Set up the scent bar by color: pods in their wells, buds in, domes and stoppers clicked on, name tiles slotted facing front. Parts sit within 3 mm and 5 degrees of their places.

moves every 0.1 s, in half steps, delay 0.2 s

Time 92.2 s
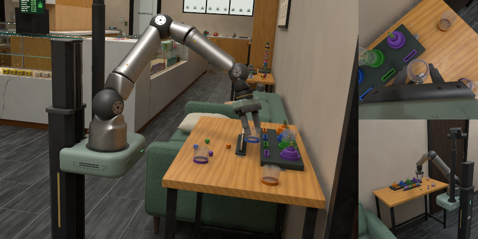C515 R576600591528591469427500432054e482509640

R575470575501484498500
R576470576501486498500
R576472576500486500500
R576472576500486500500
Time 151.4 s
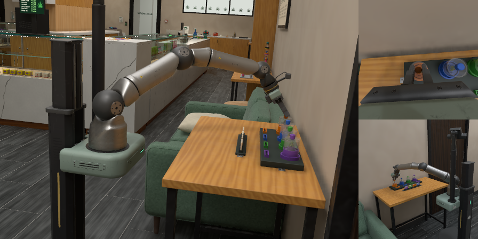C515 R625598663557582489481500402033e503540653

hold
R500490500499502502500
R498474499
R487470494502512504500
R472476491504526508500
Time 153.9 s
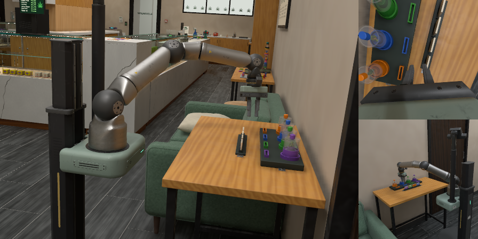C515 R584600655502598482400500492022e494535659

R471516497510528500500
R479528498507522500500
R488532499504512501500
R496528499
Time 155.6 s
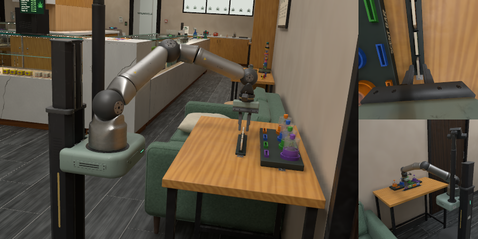C515 R576617654498600492402500518022e490534662

R500500500500500500478
hold
hold
hold
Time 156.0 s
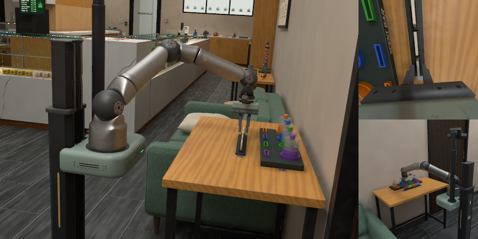C515 R576617654498600492402500518005e490534662

R500498500
R500482500
R501462498
R501436488
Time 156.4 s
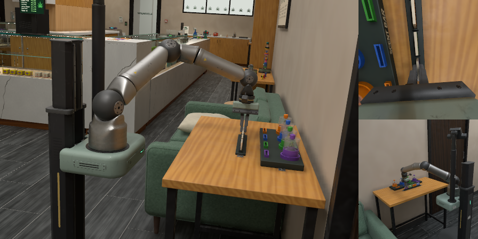C515 R576617654498600492402500518005e490534662

R504418473
R508428445
R514452420
R517478405
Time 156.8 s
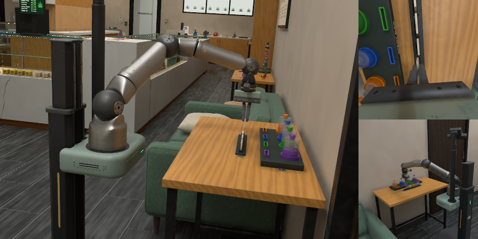C515 R577602650499600492402500518005e488529659

R516496399
R517506398
R517506398498502499500
R515506396
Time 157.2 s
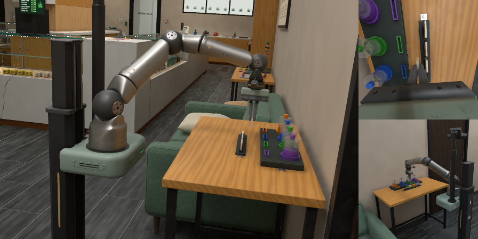C515 R580598629498600492402500518005e493525651

R517506398
R517506398
R516508399
R515514404
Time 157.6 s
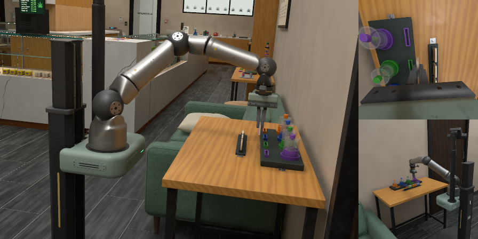C515 R584600603498600491402500519005e502526640

R514524415
R509532451
R504534483
R500524500
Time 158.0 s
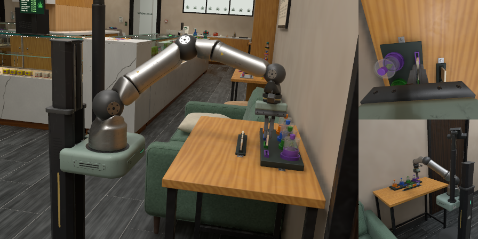C515 R587605586498600492402500519005e509529631

R500512500
hold
hold
hold
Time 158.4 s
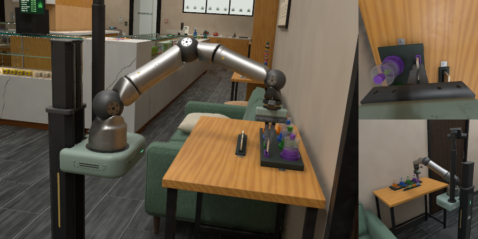C515 R587608586499600491402500519005e509530632

R499512502
R498524503502498501500
R499526502
R500520500
R500514500
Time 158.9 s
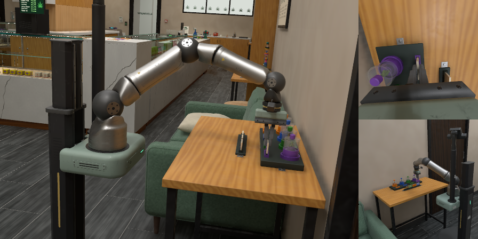C515 R587611586498600492402500519005e510531632

hold
hold
R500502500500500500517
hold
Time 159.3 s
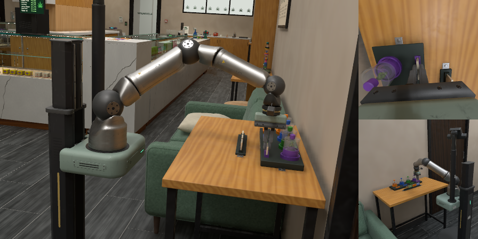C515 R587613586498600492402500518005e511532632

hold
hold
R500490500
R500476500
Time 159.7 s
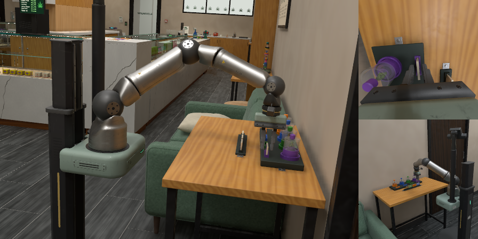C515 R587614586498600492402500518022e511532632

R490458510
R475446526
R457450546
R442474560
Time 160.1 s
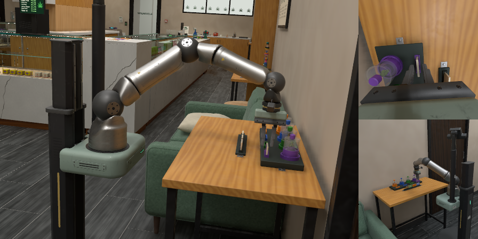C515 R585607588498600492402500518022e506527634

R438492569e434460540
R437496568e434464537
R448506554499502502500e450476531
R470526533e475494522
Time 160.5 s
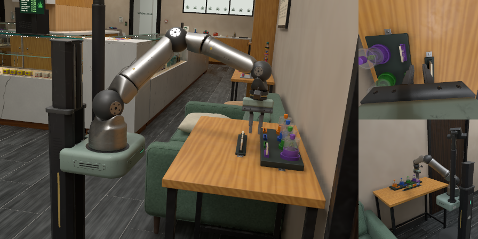C515 R573602601499600492402500518022e492518642

R488534514
R495526504
R499514502
R500508500
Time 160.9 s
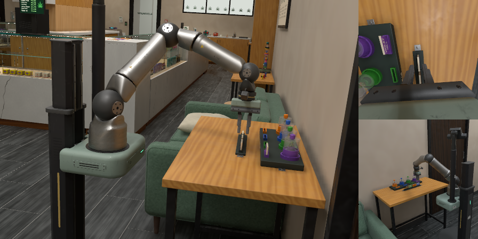C515 R567607607498600491402500519022e489518646

hold
hold
hold
R502520501
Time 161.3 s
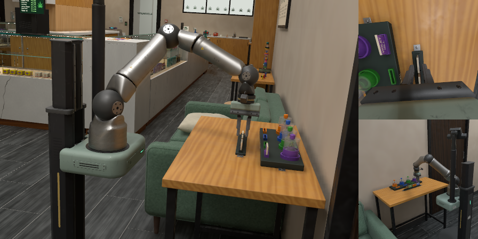C515 R567608607498600492402500519022e490518646

R500540500
R500544500
R500534500
R500520500
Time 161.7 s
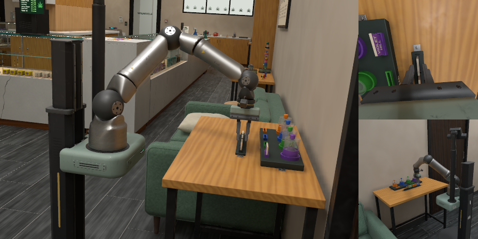C515 R567615608498600492402499519022e492521647

hold
hold
hold
R501500498500500500478
hold
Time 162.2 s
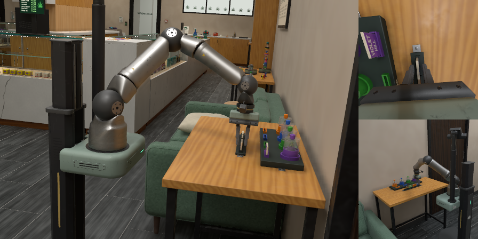C515 R567617608498600492402500519022e493522647

hold
hold
R499492502
R499476502
R504454505
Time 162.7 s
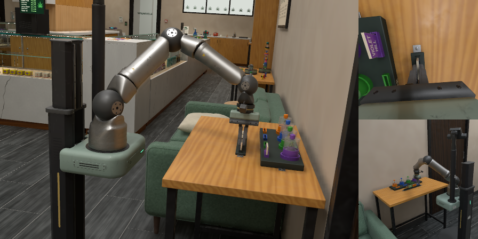C515 R567617607498600492402500519005e493522647

R513432513
R530430530
R548452550
R562476565
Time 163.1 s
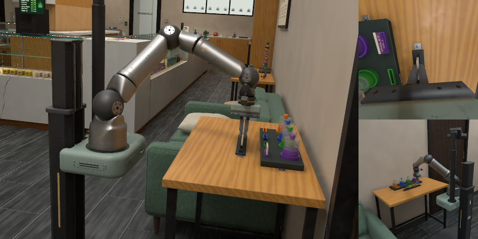C515 R569605610498600492402500519005e490519646

R567492572
R567500572
R568502571
R565508568501500498500
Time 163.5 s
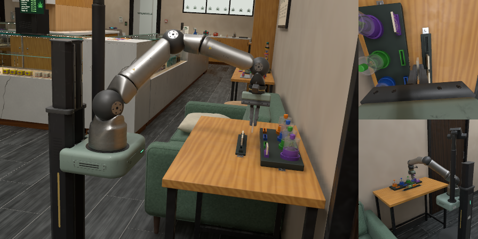C515 R580600622498600491402499519005e495525648

R561518563
R543526547
R520534521
R505528503
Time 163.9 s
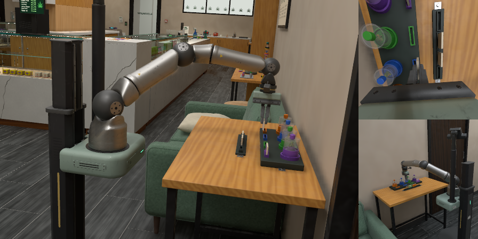C515 R596603638498600491402499519005e508540647

R502516501
hold
hold
R498500499
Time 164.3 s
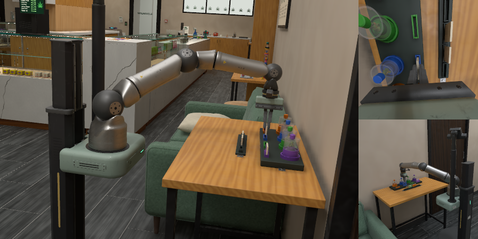C515 R598608640498600492402500519005e508542648

hold
hold
hold
R500512500
R502524501
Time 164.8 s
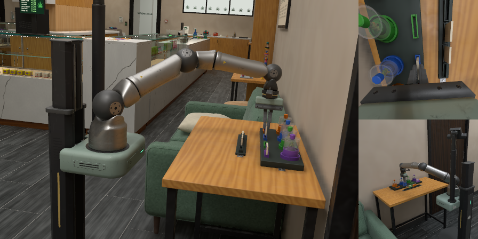C515 R597608640498600492402500519005e508542648

R502528501
R500522500
hold
R500504500
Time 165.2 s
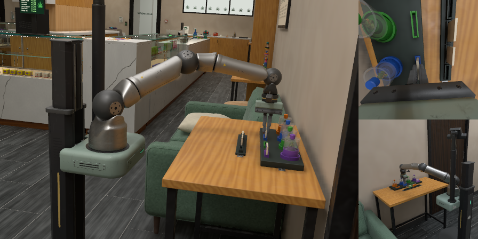C515 R597613640498600492402500519005e509544649

hold
hold
R500500500
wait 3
R500500500500500500517
hold
hold
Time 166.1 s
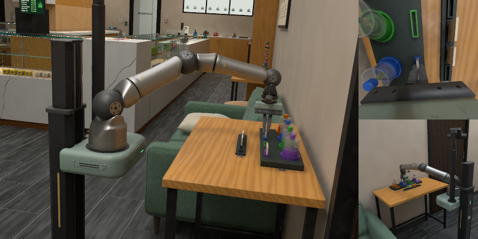C515 R597613640498600492402500519007e509544649

hold
R500494500
R500478500
R487460498
R458448498
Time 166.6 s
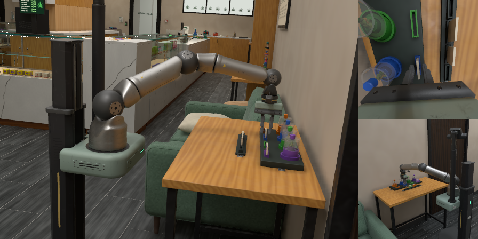C515 R597613640498600492402500519022e509544649

R429450498
R410468497
R409494496
R429516498
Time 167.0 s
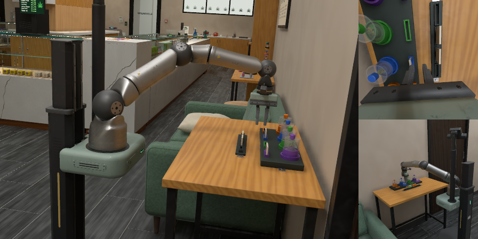C515 R589603640499600492402500519022e500534652

R458528498
R482530498
R496522499
R500512500
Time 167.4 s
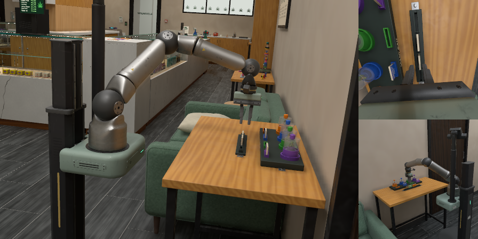C515 R573606639499600492402500519022e487526657

R500504500
hold
hold
R500522500
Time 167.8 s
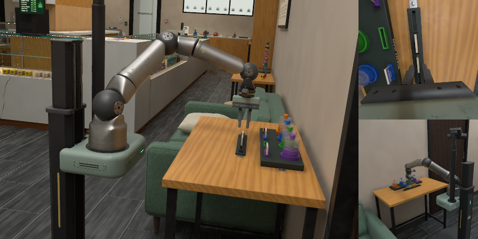C515 R573608639498600492402500519022e487526657

R500542500
R502544501
R500534500
R500520500
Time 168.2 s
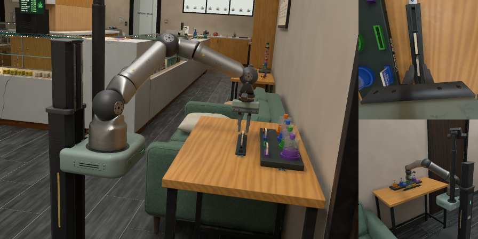C515 R573614639498600492402500519022e488528658

R500506500
hold
R500500500
R500500500500498500478
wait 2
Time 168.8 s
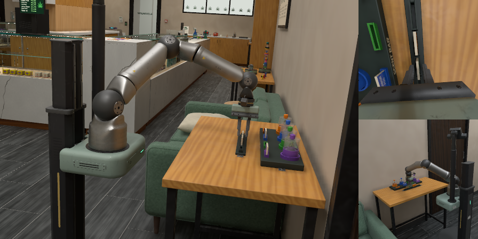C515 R573618639498600492402500519022e490530659

hold
R500498500
R500484500
R501466498
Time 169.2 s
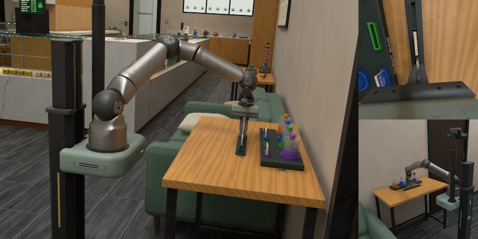C515 R573618639498600492402500518005e490530659

R507442490
R516428480
R532440457500502500500
R547462435
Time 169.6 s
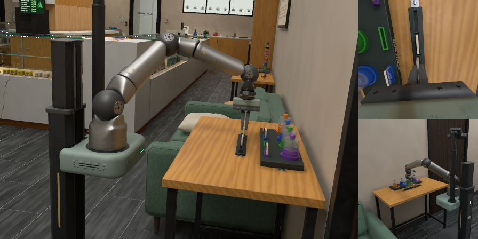C515 R574608637498600492402500518005e488527657

R554484425
R555498424
R553512430
R545522438
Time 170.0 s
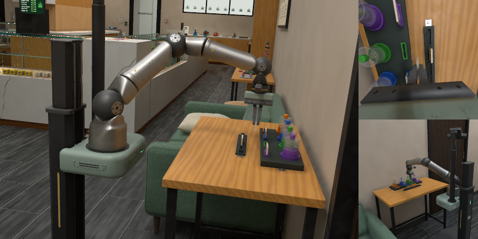C515 R586601621498600491402500519005e500529647

R526530465
R510532490
R500522500
R500510500
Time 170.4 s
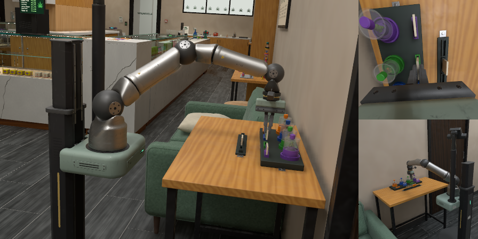C515 R592606613498600492402500519005e507533642

hold
hold
hold
R499514502
R499526502
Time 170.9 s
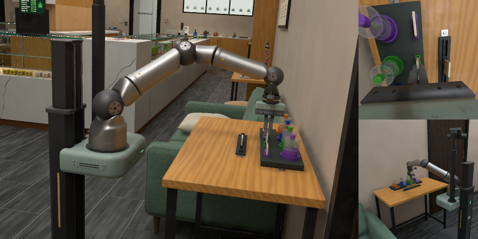C515 R592608613498600491402500519005e507534642

R499526502
R502520501
R502514501
R500504500
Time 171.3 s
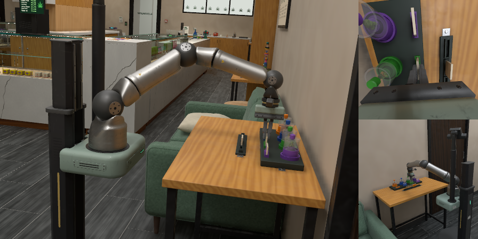C515 R592613613498600491402500519005e508536643

hold
hold
R500502500500500500517
hold
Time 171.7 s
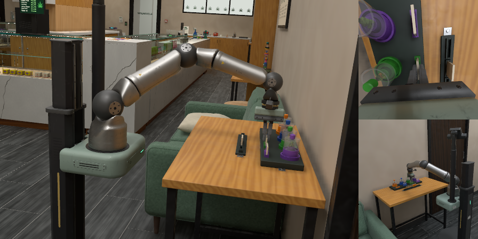C515 R592614613499600491402500519005e508537643

hold
hold
R500490500
R499472502
